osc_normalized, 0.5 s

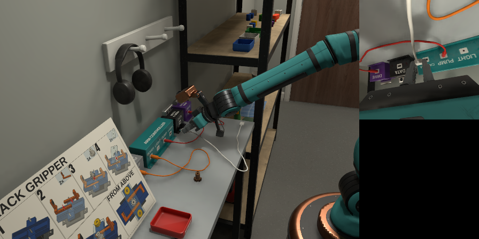R 722 172 60, 76 2 -65, -2 100 0, 17. Camera 157 1160 682, 46 -76 -45, -86 -50 -3

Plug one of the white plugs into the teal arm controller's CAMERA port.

[0.122, 0.048, -0.068, 0.000, 0.002, 0.071, 1.00]
